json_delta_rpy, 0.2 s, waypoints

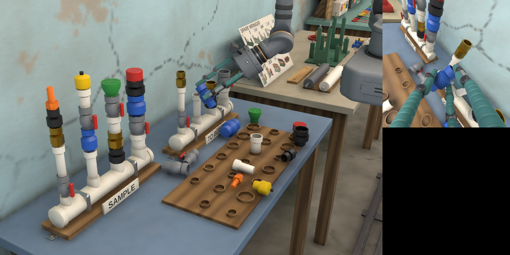R 601 55 988, 67 47 -58, 67 -4 74, 49. Base. Camera -55 1245 1504, 46 -78 -43, -86 -51 0

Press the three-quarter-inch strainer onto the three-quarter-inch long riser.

{"arm": {"position": {"x": 24.3, "y": -25.1, "z": 11.0}, "rotation": {"roll": 0.9, "pitch": -9.3, "yaw": -0.1}, "grip": 0.31}, "base": {"forward": 0.0, "left": 0.1, "turn_left": 0.0}}
